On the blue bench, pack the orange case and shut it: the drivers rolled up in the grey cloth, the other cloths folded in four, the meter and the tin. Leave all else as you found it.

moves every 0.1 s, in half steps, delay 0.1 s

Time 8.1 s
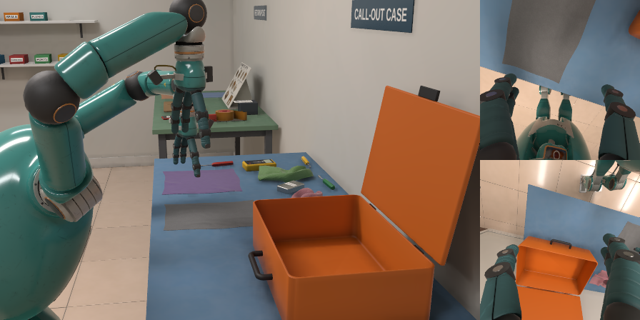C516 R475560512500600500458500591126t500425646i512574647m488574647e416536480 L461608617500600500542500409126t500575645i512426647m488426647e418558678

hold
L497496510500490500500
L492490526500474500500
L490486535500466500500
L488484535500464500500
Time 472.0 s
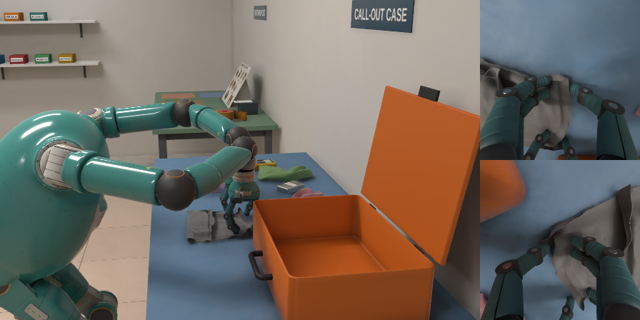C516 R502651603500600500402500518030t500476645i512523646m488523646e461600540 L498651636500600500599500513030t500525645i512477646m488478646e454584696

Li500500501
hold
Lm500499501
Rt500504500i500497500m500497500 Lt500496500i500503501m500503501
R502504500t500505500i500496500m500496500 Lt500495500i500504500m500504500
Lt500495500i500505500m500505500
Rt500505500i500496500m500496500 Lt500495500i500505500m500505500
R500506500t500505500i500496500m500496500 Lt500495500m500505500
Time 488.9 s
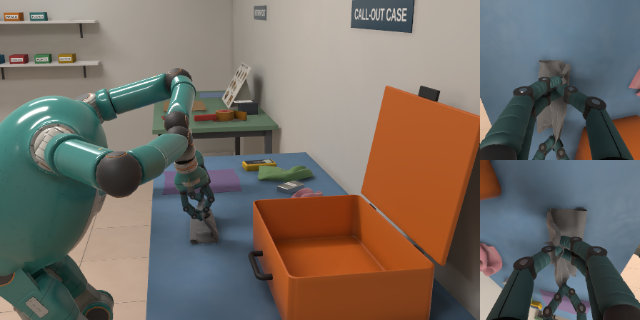C516 R472636597522595524404525491000t500495646i512506647m488507647e435580512 L467636633525597504596475513000t500503646i512495647m488496647e448557702

Re492476504 Le490476491
Re490478503 Le489478491
Re490478505 L500504502e485476489
R500502498e488476507 Le483476487
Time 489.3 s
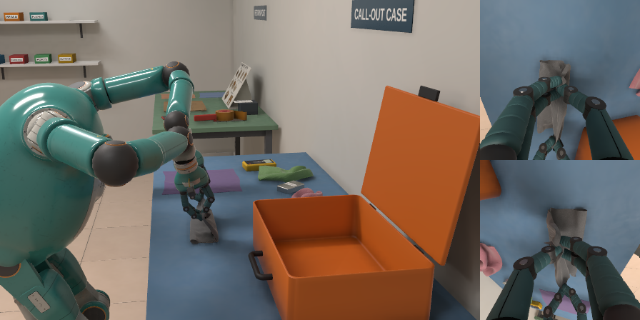C516 R472636597522595524404525491000t500495646i512506647m488507647e434575512 L467636633525597504596475513000t500503646i512495647m488496647e445552700

R500502496e488480505 L498504502e483482489
R500502496e490486505 Le486488493
Re492492504 L500504502e490492495
R500500498 Le492494498
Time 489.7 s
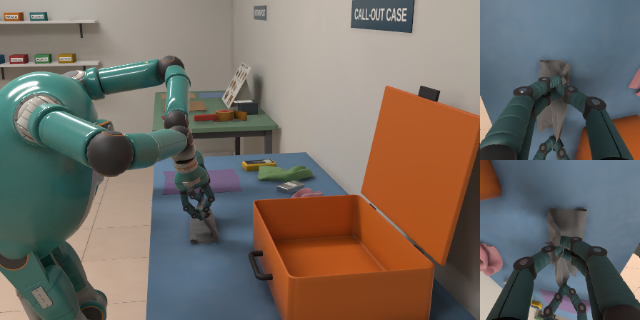C516 R472636597522595524404525491000t500495646i512506647m488507647e431570514 L467636633525597504596475513000t500503646i512495647m488496647e442547697

hold
hold
hold
R502498498
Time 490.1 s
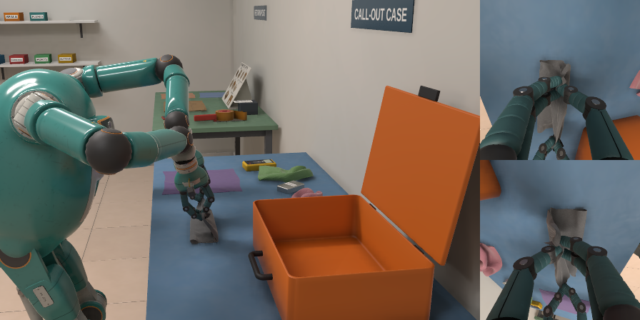C516 R472636597522595524403524491000t500495646i512506647m488507647e431569514 L467636633525597503596475513000t500503646i512495647m488496647e441546697

hold
hold
hold
hold
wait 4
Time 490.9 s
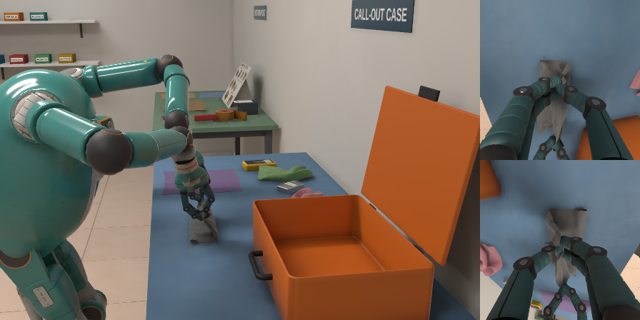C516 R472636597522595524404524491000t500495646i512506647m488507647e431569514 L467636633525597503596475513000t500503646i512495647m488496647e441546697

R494504496500498496500 L494504500500502496500
R488510495500498492500 L486508499500502492500
R486512495503498490500 L482512499502500492500
R484510497503496490500 L484512499502500492500
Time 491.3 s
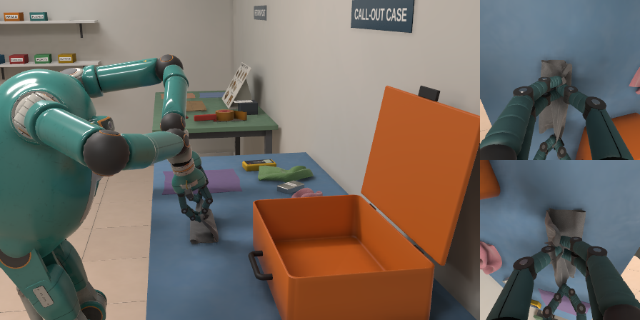C516 R470637597525594525405528490000t500495646i512506647m488507647e430570513 L465637632528596503595471513000t500503646i512495647m488496647e441546697

R484512497502496492500 L484512499502500492500
R486512497502498492500 L484512499502500492500
R486512497503498490500 L484512497501500490500
R486512497503498490500 L484512497501500490500
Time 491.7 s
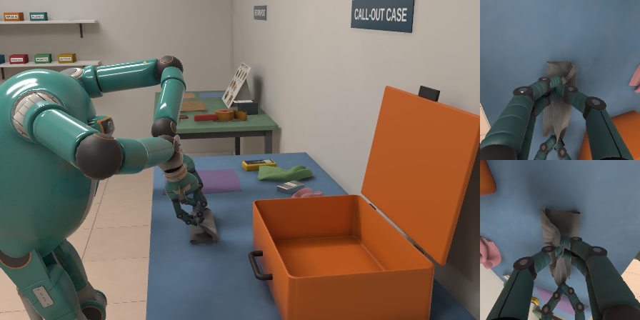C516 R467640596530591527407535488000t500495646i512506647m488507647e426571511 L462639632534594505593465512000t500503646i512495647m488496647e441547694

R484512497502498492500 L484514499502500492500
R484512497504498492500 L484514499502500492500
R484514495507498490500 L484514499503500490500
R484514495507498490500 L484514497503500490500
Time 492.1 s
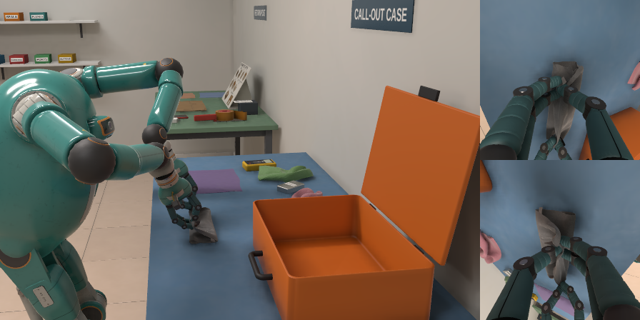C516 R464642596536588531410541488000t500495646i512506647m488507647e423573508 L459642631541591505590459512000t500503646i512495647m488496647e441548692

R484512497504498492500 L484512499500500492500e499504480
R486512497504498492500 L484512499500500492500
R492508498 L492506500
R496502498 L496504500
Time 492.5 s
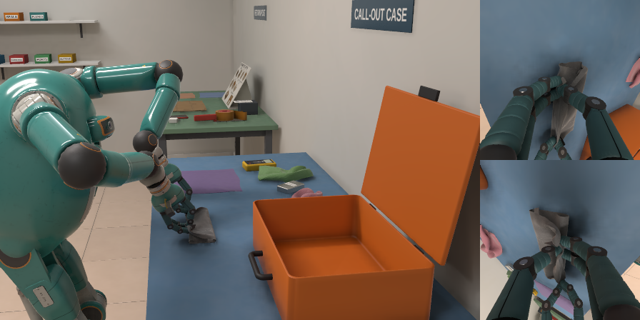C516 R461645595540585534412547488000t500495646i512506647m488507647e419575506 L456645631546588506588453511000t500503646i512495647m488496647e441550688

hold
hold
hold
hold
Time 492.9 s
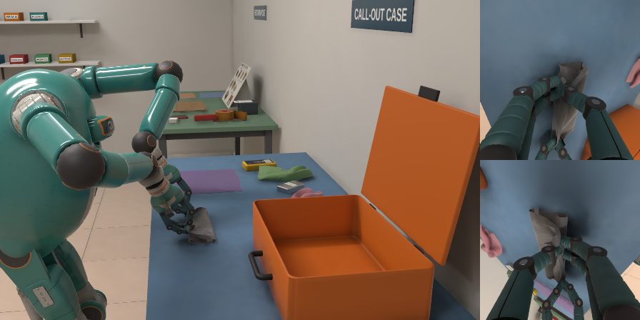C516 R460645595541585534412547488000t500495646i512506647m488507647e418575505 L456645631546588506588453511000t500503646i512495647m488496647e441550687

hold
hold
hold
hold
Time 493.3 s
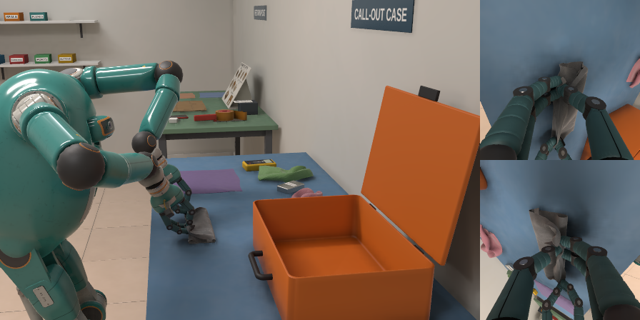C516 R460645595541585534412547488000t500495646i512506647m488507647e418575505 L456645631546588506588453511000t500503646i512495647m488496647e441550687

hold
hold
hold
hold
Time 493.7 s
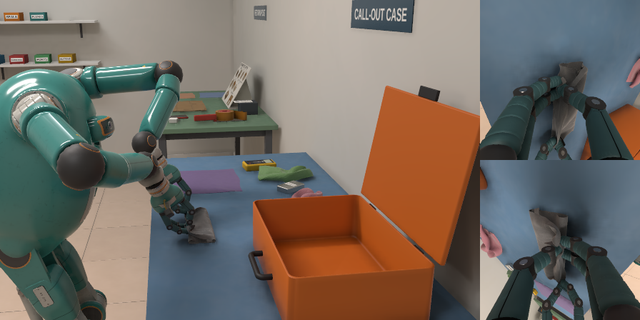C516 R460645595541585534412547488000t500495646i512506647m488507647e418575505 L456645631546588506588453511000t500503646i512495647m488496647e441550687

hold
hold
hold
hold
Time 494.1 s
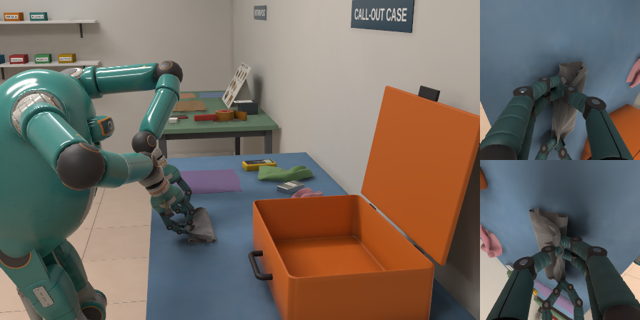C516 R460645595541585534412547488000t500495646i512506647m488507647e418575505 L456645631546588506588453511000t500503646i512495647m488496647e441550687

hold
hold
hold
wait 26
R496502500498502502500 L496502500500500504500
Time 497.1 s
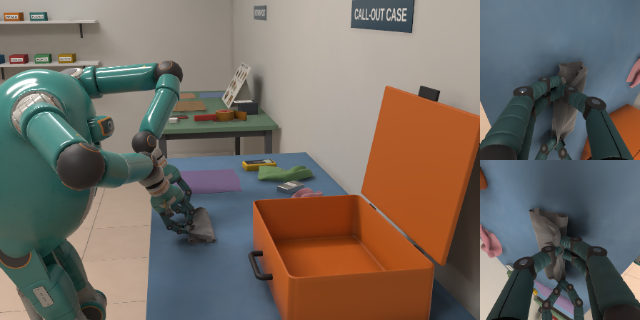C516 R460645595541585534412547488000t500495646i512506647m488507647e418575505 L456645631546588506588453511000t500503646i512495647m488496647e441550687

R490504499496502506500 L492504500500500508500
R488506499493502510500 L490506499500500508500
R488506501493502510500 L490506497500500508500
R490506501494502508500 L490506497497500510500
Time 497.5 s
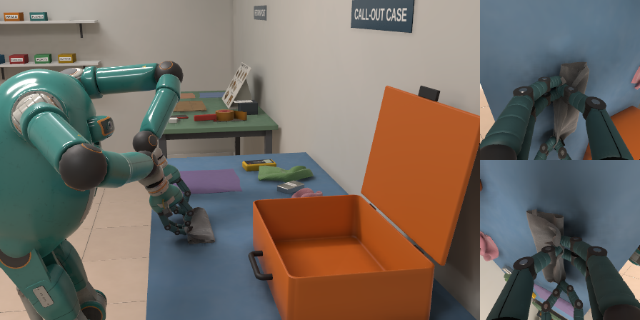C516 R459646595538587531411543488000t500495646i512506647m488507647e420575506 L454646631543590506590457511000t500503646i512495647m488496647e442551688

R490506499494502508500 L490504497497500510500
R490504499495504510500 L490504499500500508500
R488504501495504510500 L490504497500500508500
R488506499493502512500 L490506497499500512500
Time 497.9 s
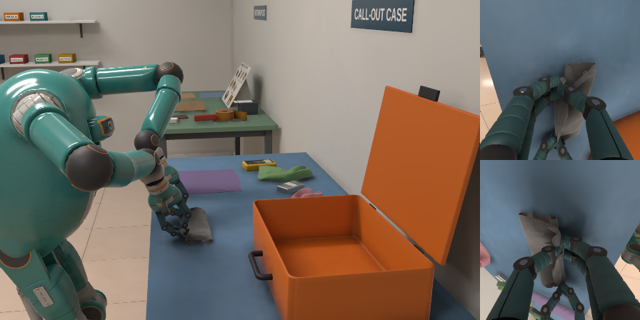C516 R456647595532591527408537488000t500495646i512506647m488507647e422576508 L452647630536593505592463512000t500503646i512495647m488496647e442552689

R488504499491502513500 L490504499497500514500
R490502499491502513500 L488504499497500516500
R488504499493502514500e517494513 L488504499499500516500
R488504499493502514500 L488504497499500516500
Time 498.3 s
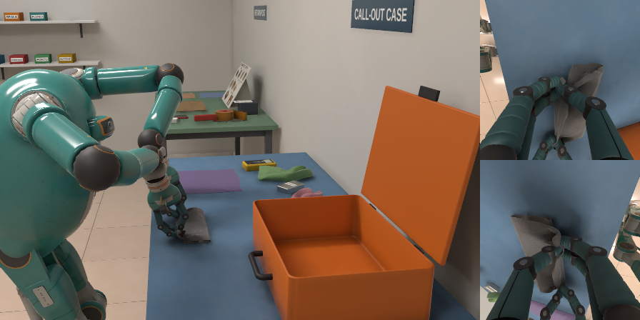C516 R454648595524595521405527488000t500495646i512506647m488507647e425577511 L449648630527596504595473512000t500503646i512495647m488496647e442553691

R488502499493500514500 L488502499497500514500
R494500500495500510500
R498500500 L498500500500500502500
hold
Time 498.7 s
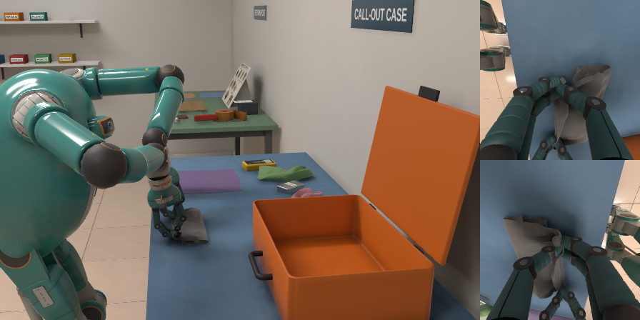C516 R451649595515597516402518487000t500495646i512506647m488507647e428576513 L447649630518598502598482513000t500503646i512495647m488496647e442554693

hold
hold
hold
hold
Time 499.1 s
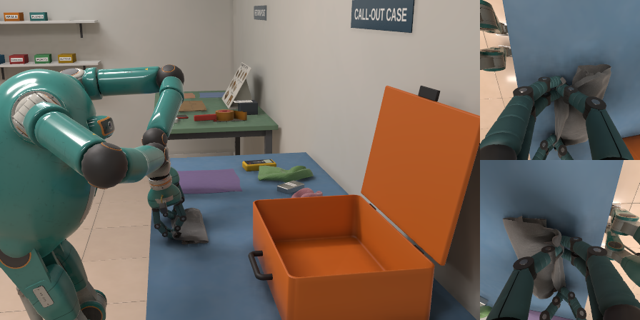C516 R451649595515597516402517487000t500495646i512506647m488507647e428577513 L447649629518598502598482513000t500503646i512495647m488496647e442554693

hold
hold
R498500500t500520488i500485492m500484492 L498500500t500482489i500515492m500515492
R494500498t500506494i500496496m500495496 L494500500t500495495i500503496m500503496
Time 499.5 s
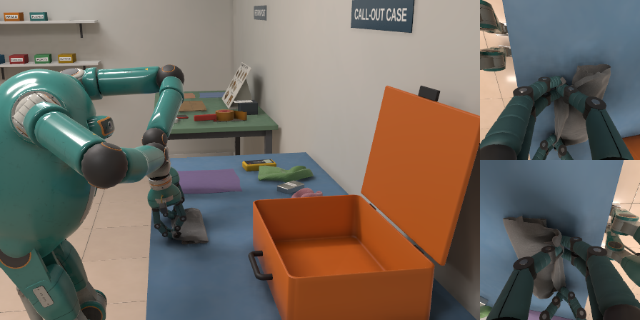C516 R451649595515597516402517487000t500495646i512506647m488507647e428577513 L447649629518598502598482513000t500503646i512495647m488496647e442554693

R492500498t500490499i500509499m500508499 L492502500t500511499i500491499m500490499
R492502500t500485500i500513500m500512500 L490502499t500517500i500486500m500486500
R490502499t500483501i500515501m500514501 L490502499t500519501i500485501m500484501
R490502499t500490501i500509501m500508501 L490502497t500511501i500491501m500491501
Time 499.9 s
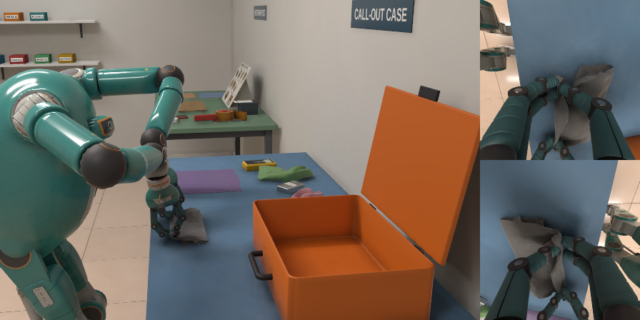C516 R450649595515597516402518487006t500488645i512511646m488512646e428577513 L445649629518598502598482513004t500511644i512489646m488489646e442554693

R494502498t500497500i500503500m500503500 Lt500503500i500497500
L498500500t500499500
Lt500497499i500503499m500502499
Lt500493498i500506498m500506498
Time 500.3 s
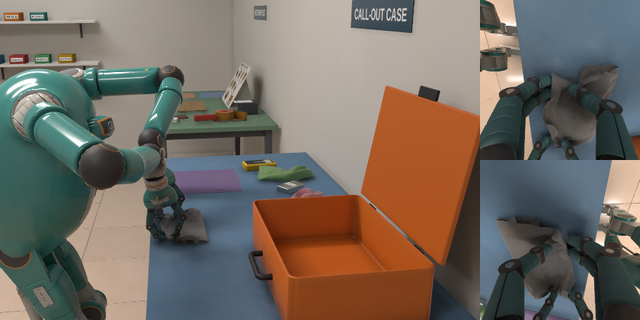C516 R448649594515597516402518487023t500479646i512519647m488519647e427577512 L444649629518598503598482513023t500521645i512481646m488480646e442555692

R498500502t500496500i500504500m500504500 L500500500500500502500t500492497i500507498m500507498
R492498500500500504500t500488500i500513500m500513500 L494500500500500506500t500502500i500497500m500498500e500496500
R488498499499500510500t500480500i500521500m500520500 L488500497497500510500t500520502i500480502m500481502
R488498499497500512500t500478500i500522500m500522500 L486500497497500512500t500531503i500470502m500470502
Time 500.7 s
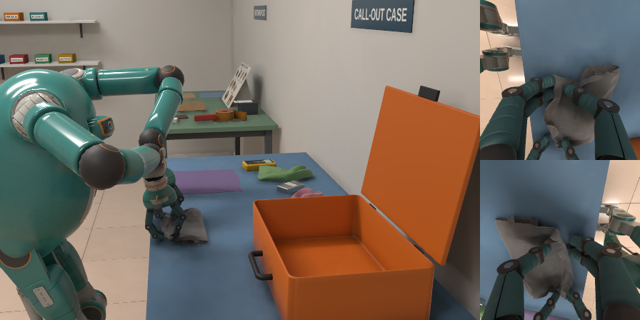C516 R447649594514598516402516487031t500475646i512523647m488523647e427577512 L443649629516599502598484513012t500515643i512486645m488485645e442554692

R486500499497500512500i500516500 L486500499499498512500t500526501i500474501m500474501
R486500499499500512500 L488500499499500512500
R486498499499500512500 L486500497497500512500
R486498499497500510500 L484500497497500512500
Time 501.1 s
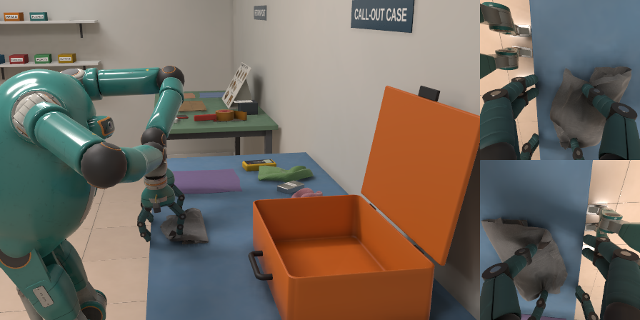C516 R444649594505599515401507487073t500454646i512544647m488544647e428576513 L440649629507600501599493513070t500544646i512457647m488457647e442555694

R486498499497500510500m500501500 L486500499499500512500
R488494497499500510500 L490492499499500510500
R492486496500500508500 L492486500500500508500
R494484496500500508500 L492482502500500506500
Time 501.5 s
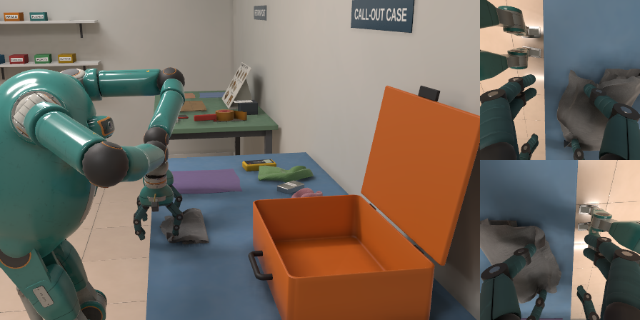C516 R441648594498599514401499487075t500454646i512545647m488545647e429576513 L437648628498600500599502513074t500546645i512455647m488455647e442557695

R494482498500500506500 L494480504500500506500
R506474494496500502500 L506474508500500502500
R519466491494500498500 L517466513500500498500
R525462489494500496500 L521462515500500496500
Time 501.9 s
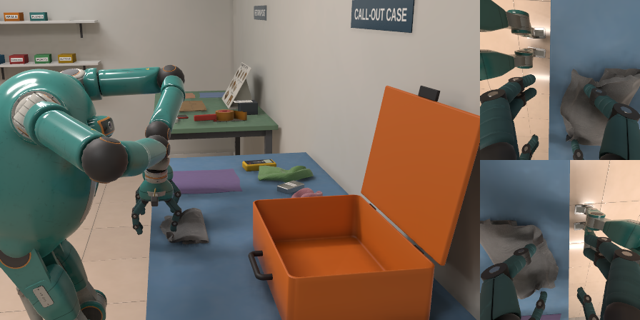C516 R441644593494599512401496487075t500454646i512545647m488545647e429573513 L436644629495600500599505514074t500546645i512455647m488455647e442554697

R525462487494500496500 L521462515500500496500
R525462489494500496500 L523462515500500496500
R529464490494500494500 L525466518500500496500
R538478494494500496500e511482509 L533478516
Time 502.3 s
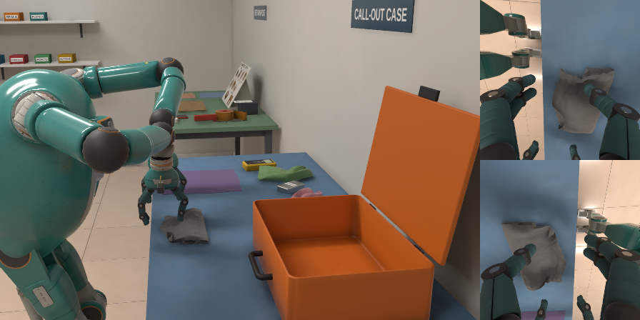C516 R446635590497600508401499487075t500454646i512545647m488545647e430568513 L441635632498600500599502513074t500546645i512455647m488455647e441548702

R548490497494500500500 L545490515
R552496499494500500500 L551496515
R554496501494500500500 L551496515e498498504
R554496501494500498500 L551496515
